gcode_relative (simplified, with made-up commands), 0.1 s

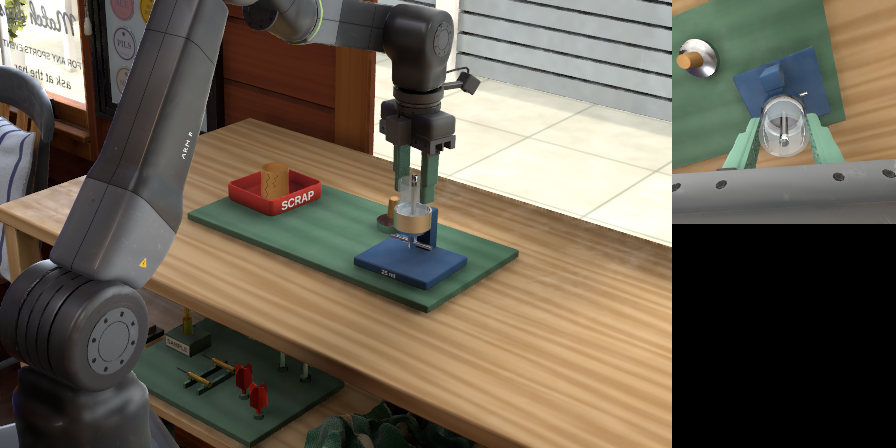R 612 198 138, 0 0 -100, 15 -99 0, 45. Base. Camera -195 -1047 754, 44 80 -41, 88 -47 1

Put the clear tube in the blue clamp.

G91 G1 X0.8 Y-0.3 Z1.0 A0.0 B0.0 C0.0 S73.8
